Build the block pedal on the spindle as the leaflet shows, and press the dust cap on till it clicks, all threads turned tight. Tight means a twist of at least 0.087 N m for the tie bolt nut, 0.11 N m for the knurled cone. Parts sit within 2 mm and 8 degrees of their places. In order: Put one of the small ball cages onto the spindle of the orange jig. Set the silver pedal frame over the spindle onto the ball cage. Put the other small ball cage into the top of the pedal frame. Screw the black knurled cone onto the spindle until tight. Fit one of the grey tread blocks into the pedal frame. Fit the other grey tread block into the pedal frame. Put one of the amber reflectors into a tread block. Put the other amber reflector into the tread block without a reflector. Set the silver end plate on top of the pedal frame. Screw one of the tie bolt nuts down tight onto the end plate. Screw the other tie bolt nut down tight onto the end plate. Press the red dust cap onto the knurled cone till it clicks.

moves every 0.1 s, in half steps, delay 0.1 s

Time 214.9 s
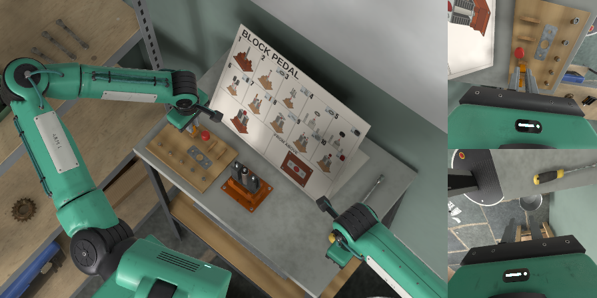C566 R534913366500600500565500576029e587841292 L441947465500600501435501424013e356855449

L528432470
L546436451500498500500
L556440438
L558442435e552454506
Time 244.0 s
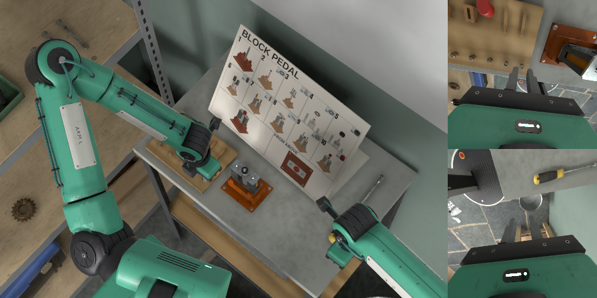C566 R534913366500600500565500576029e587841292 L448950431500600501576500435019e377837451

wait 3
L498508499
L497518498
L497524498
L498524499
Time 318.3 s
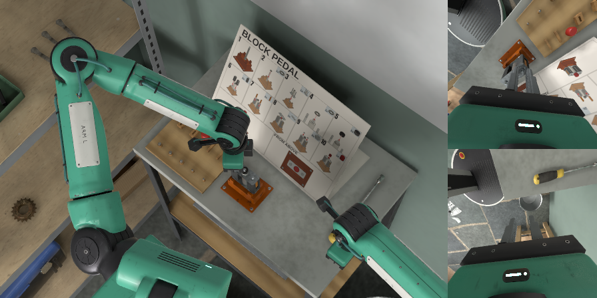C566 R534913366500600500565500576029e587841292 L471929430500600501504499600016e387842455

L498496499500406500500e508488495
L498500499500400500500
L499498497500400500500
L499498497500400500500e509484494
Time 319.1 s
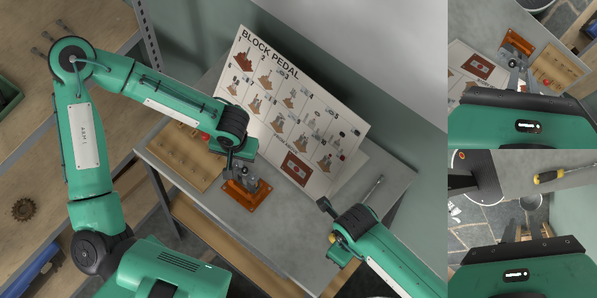C566 R534913366500600500565500576029e587841292 L470927430500600501402500518016e388834451

L499498497500398500500
L498498499500398500500
L498498499500398500500e505496499
L499498497500398500500e502508504
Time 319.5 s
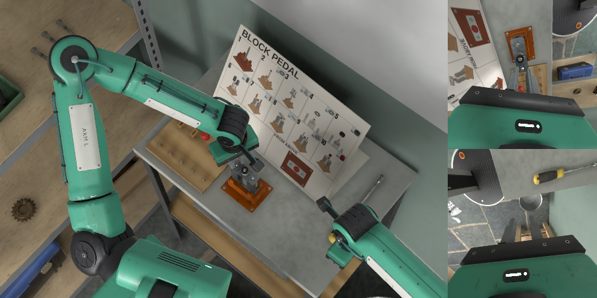C566 R534913366500600500565500576029e587841292 L470927430500600501417500445016e390829448

L498500499500398500500
L498498499500400500500e502504504
L499496497500398500500
L498500499498398499500e503504502
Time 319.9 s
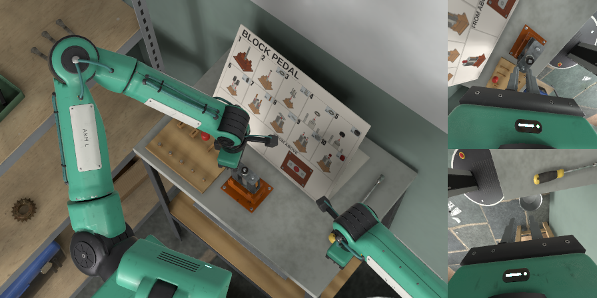C566 R534913366500600500565500576029e587841292 L471927430500600501479501402016e390829449

L498498499500398500500e499512506
L498498499500400500500
L499498497500400500500e503504502
L499498497500398500500e501508505
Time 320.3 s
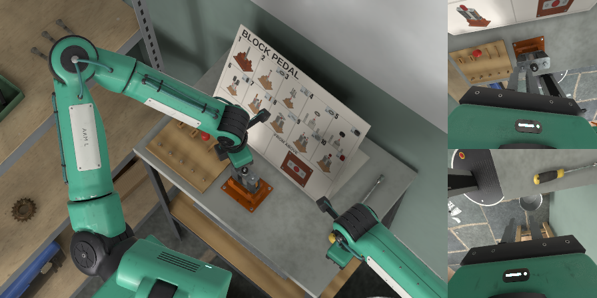C566 R534913366500600500565500576029e587841292 L470927430500600501553501415016e391829449

L498500499500398500500
L498498499500400500500e504500500
L499498497500398500500e500508504
L499500497498398499500
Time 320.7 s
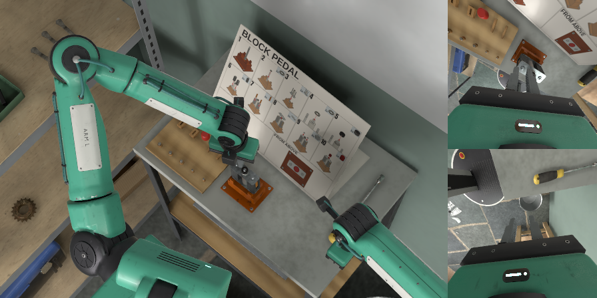C566 R534913366500600500565500576029e587841292 L471927430499600501597501477016e391829449

L498506499500414500500e504506505
L498516499500442500500e503524514
L498522499500470500500e507518511
L498516499501488498500
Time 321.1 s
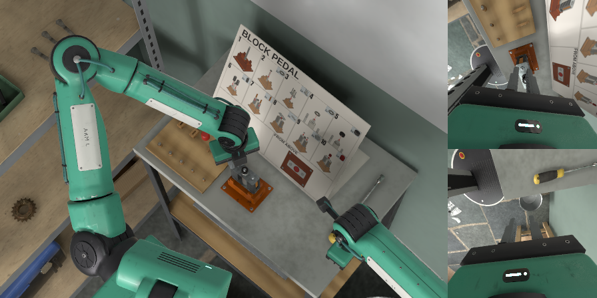C566 R534913366500600500565500576029e587841292 L470929430499600500592501539016e391831450

L499506497
hold
hold
hold
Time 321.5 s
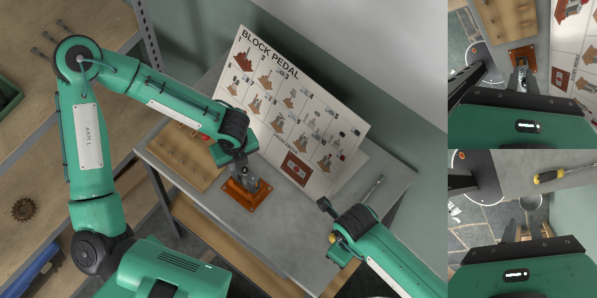C566 R534913366500600500565500576029e587841292 L470931430500600501590500544016e392832450

L499500497500502500484
hold
L498498499
hold
L498498499500506500500
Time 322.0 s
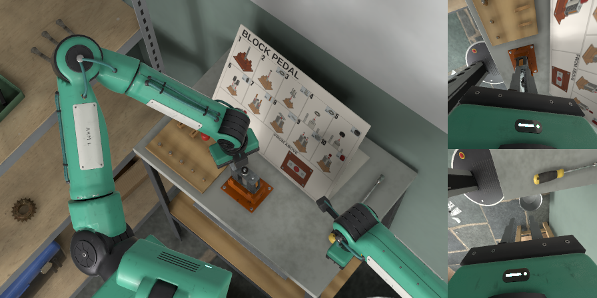C566 R534913366500600500565500576029e587841292 L471931430500600500590500543009e392832450

L498498499500544500500
L498498499500586500500
L498498499500604500500e494524513
L498498499500606500500
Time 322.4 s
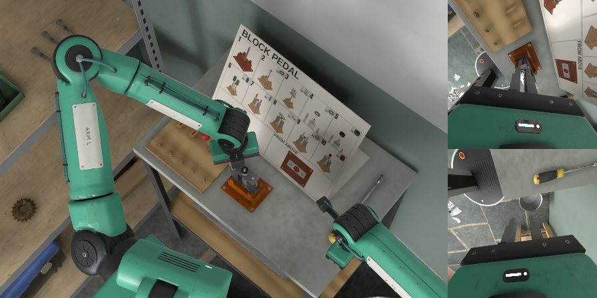C566 R534913366500600500565500576029e587841291 L471931430500600500599500511009e391833451

L498498499500606500500e495524511
L498498499500606500500
L498498499501606498500
L498498499501606498500e498520508
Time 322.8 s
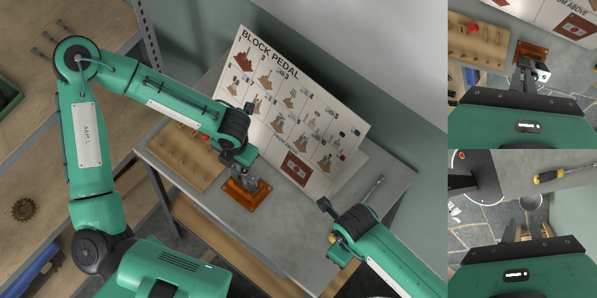C566 R534913366500600500565500576029e587841291 L471931430499600500577501436009e389838453

L498498499500606500500
L498498499500608500500e498518508
L499498497500606500500
L499498497501606498500e505494499
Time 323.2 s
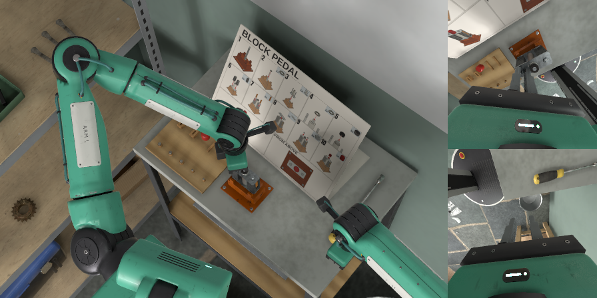C566 R534913366500600500565500576029e587841292 L471931430500600500506500400009e388842455

L499498497501606498500
L498498499502606501500
L498498499500606500500
L499498497500606500500e503496499
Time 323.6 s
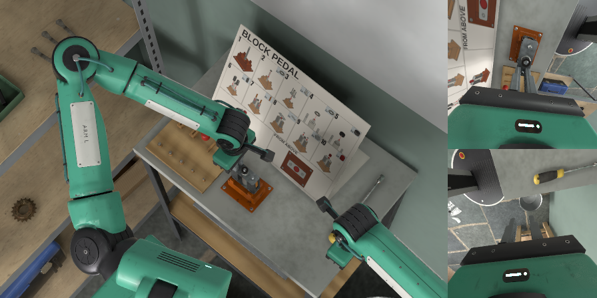C566 R534913366500600500565500576029e587841292 L471931430500600501431500427009e388842455

L499498497501606498500
L499498497501606498500
L499498497500606500500
L499498497500606500500e502498501
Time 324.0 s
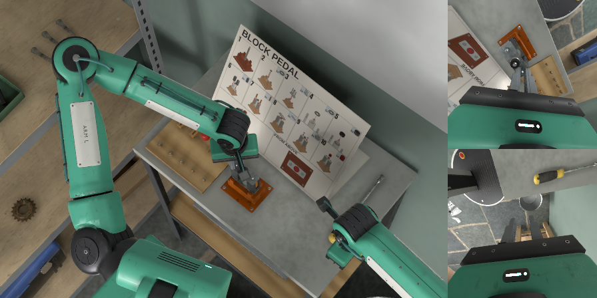C566 R534913366500600500565500576029e587841292 L471931430500600501400500500009e388842455

L499498497500606500500e507490497
L499498497500604500500
L499498497500592500500
L499498497501580498500
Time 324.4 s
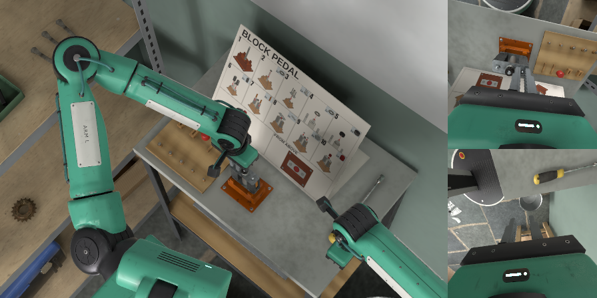C566 R534913366500600500565500576029e587841292 L471931430499600501431499572009e389842455

L499498497499574497500
L499498497498574499500
L498498499500574500500e499516506
L498498499500568500500
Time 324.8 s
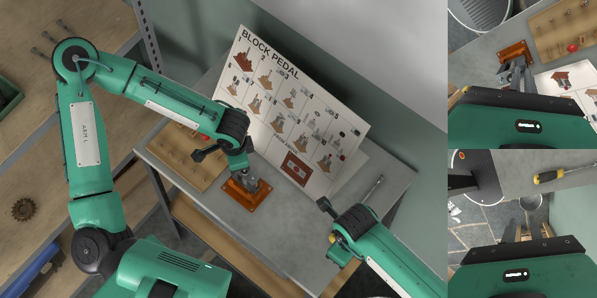C566 R534913366500600500565500576029e587841292 L471931430500600500482500598010e388843455

L498498499500542500500
L499498497500516500500
hold
hold
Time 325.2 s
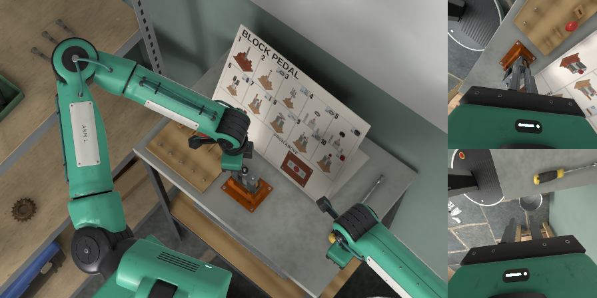C566 R534913366500600500565500576029e587841292 L471931430500600500515500599010e387845456

L499498497500500500510
L499498497500500500506
hold
hold
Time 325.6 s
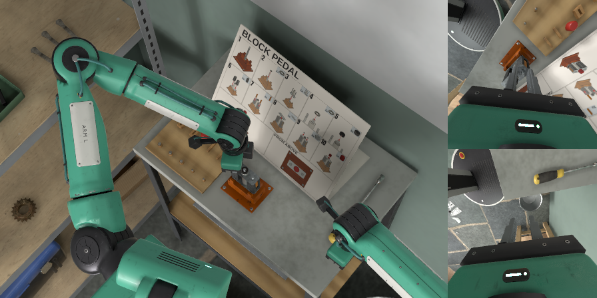C566 R534913366500600500565500576029e587841292 L471931430500600500515500599016e387845456

L498498499
L498488499
L498474499
L499462497
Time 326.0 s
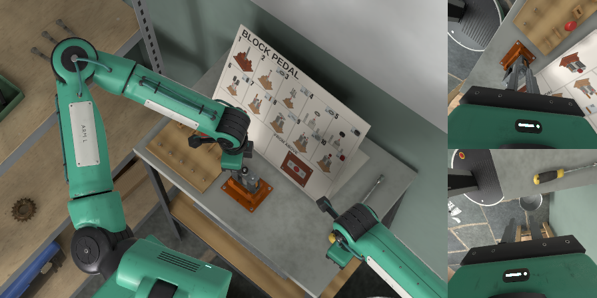C566 R534913366500600500565500576029e587841292 L470930430500600500515500599016e387845456

L499456497500498500500
L496468502500492500500
L494484506500486500519
L492496509500480500500
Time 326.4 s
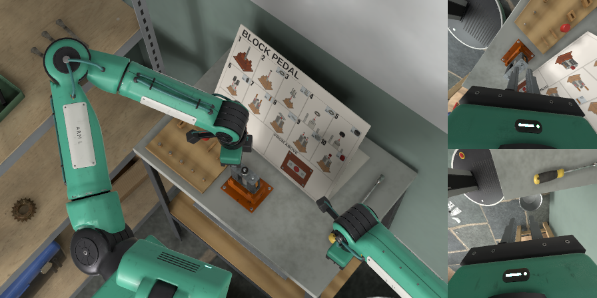C566 R534913366500600500565500576029e587841292 L470922431500600500511500599016e385842454

L489500514500472500500e486508501
L481506524500452500500e477512500
L472512535500428500500e472510497
L468520541500414500500e474490489
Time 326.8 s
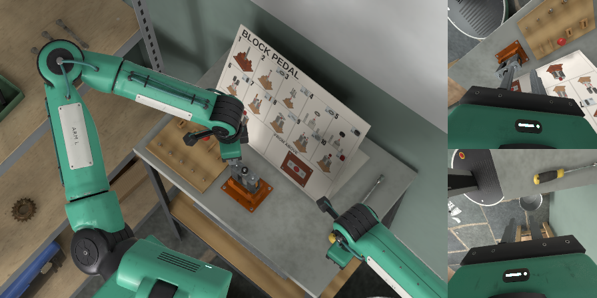C566 R534913366500600500565500576029e587841292 L467923435500600500480500598035e381843454

L470526542502408501500e478486489
L470528542502404501500e478500494
L470530542500404500500
L467530543500404500500
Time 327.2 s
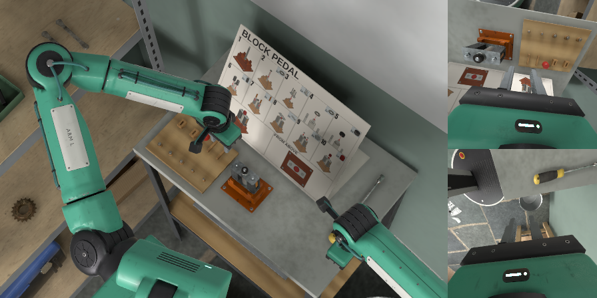C566 R534913366500600500565500576029e587841292 L460929445500600500421500561035e374842452

L467530543502404501500
L468530541502404501500
L471530541500404500500e481518500
L472530539500410500500e485520502
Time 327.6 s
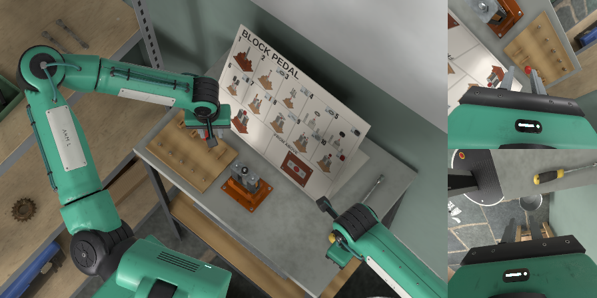C566 R534913366500600500565500576029e587841292 L454937455500600500400500492035e369844451

L474532536502418501500
L478532524502438501500
L486532515500460500500
L494524506500480500500
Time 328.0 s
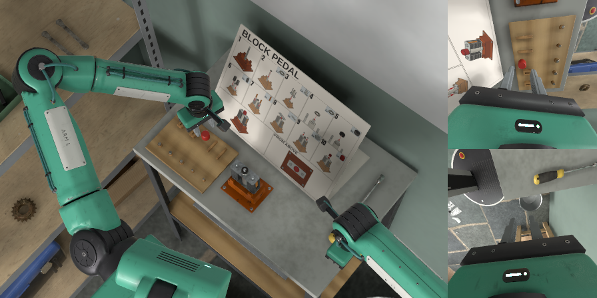C566 R534913366500600500565500576029e587841292 L449944462500600501419500441035e366848451

L497516501
hold
L499500497
L499498497501500498500
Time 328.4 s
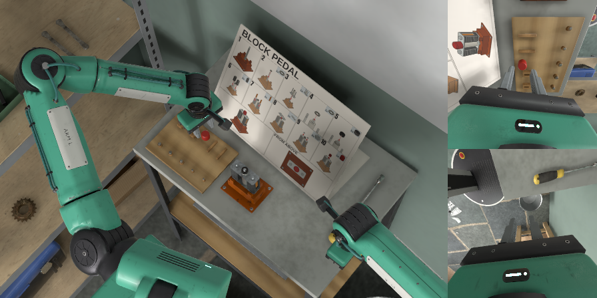C566 R534913366500600500565500576029e587841292 L448947463500600500422500437035e367849452

hold
hold
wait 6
L501506498
L501514498
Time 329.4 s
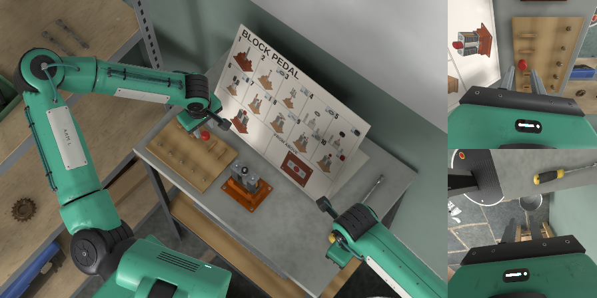C566 R534913366500600500565500576029e587841292 L448948463500600501422501437035e366849452

L498522499
L498524499
L499522497
L499518497
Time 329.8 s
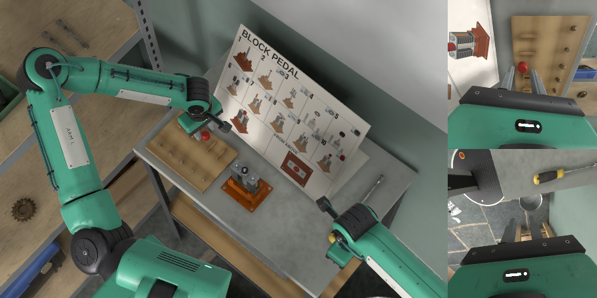C566 R534913366500600500565500576029e587841292 L448952463500600501422501437035e368850453

L499512497502500501500
L499506497e517494503
Le515492502
L499498497
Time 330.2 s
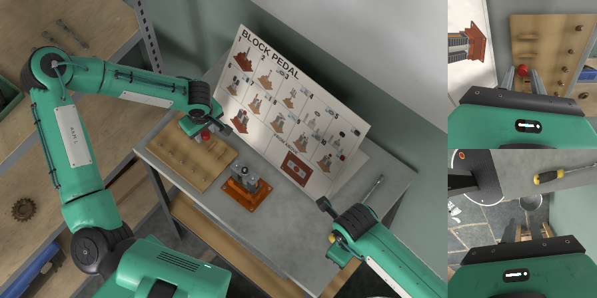C566 R534913366500600500565500576029e587841292 L448956463500600501422501437035e370851454

hold
hold
L501498498500500500465
hold
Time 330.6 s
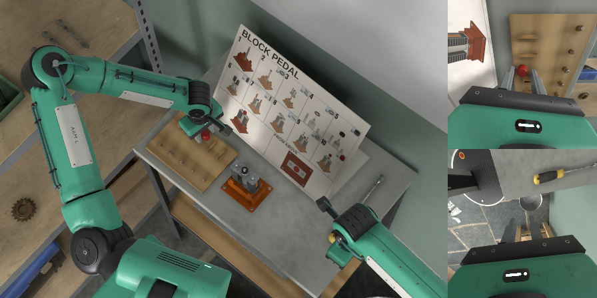C566 R534913366500600500565500576029e587841292 L448956463500600501422501437035e371850454

hold
hold
L499492497
L499480497
L503462490
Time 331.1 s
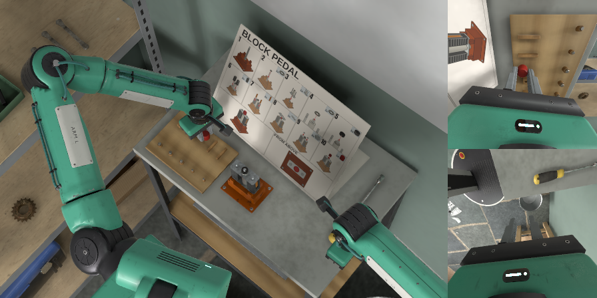C566 R534913366500600500565500576029e587841292 L448955463500600501422501437022e371850454

L512444479
L526434464
L538430448
L543432440
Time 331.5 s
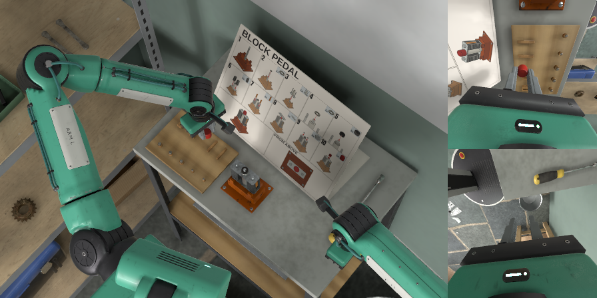C566 R534913366500600500565500576029e587841292 L451945459500600501422501437022e370845452

L543436440497502501500
L540442445
L533448452
L526460462500500500500
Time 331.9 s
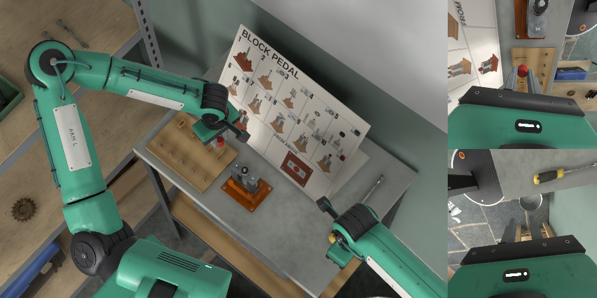C566 R534913366500600500565500576029e587841292 L461931446499600501422500438022e377835450

L520470470
L515480479
L507490488
L509490485
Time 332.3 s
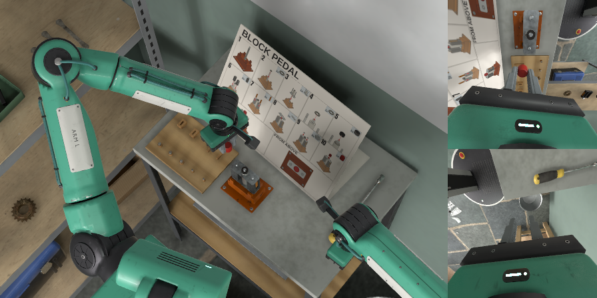C566 R534913366500600500565500576029e587841292 L465924440499600501422500438022e382830448

L517482473
L527472460
L535466451e537484497
L536470449500502500500e536500506
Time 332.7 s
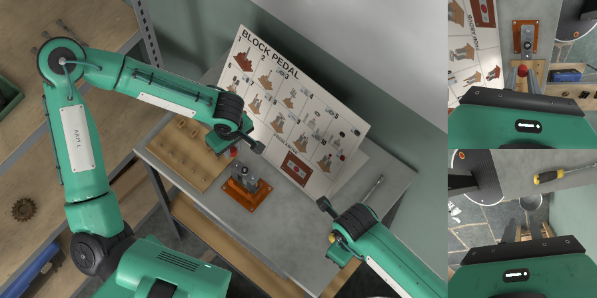C566 R534913366500600500565500576029e587841292 L469920435499600501422500437022e386827447

L530478458e533506508
L520490470
L509502485498500499500
L501508494
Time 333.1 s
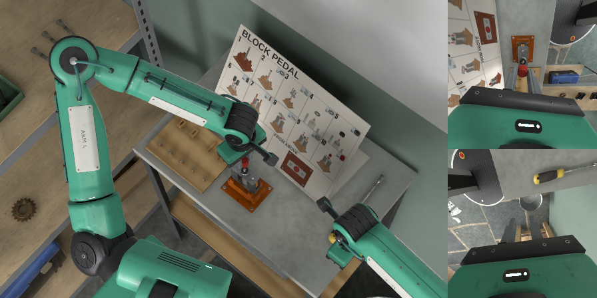C566 R534913366500600500565500576029e587841292 L476916426499600501422500438022e393826447

hold
hold
hold
L499498497
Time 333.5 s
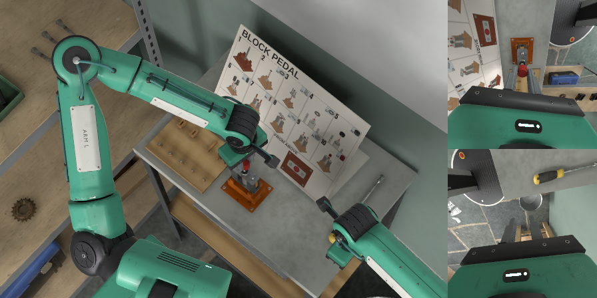C566 R534913366500600500565500576029e587841292 L476917425500600501421500438022e394827447

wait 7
L497500498
hold
hold
hold
L497508501
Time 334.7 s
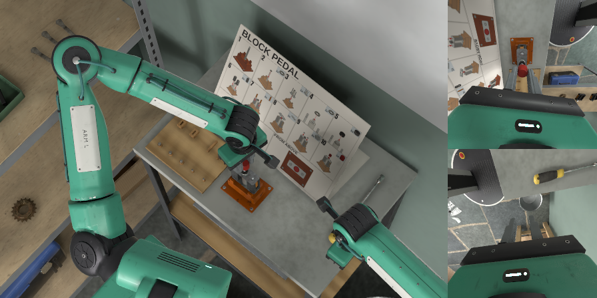C566 R534913366500600500565500576029e587841292 L476917425500600501421500438022e393827447

L495520501500498500500
L495528501502496501500
L496528502
L497526501501498498500
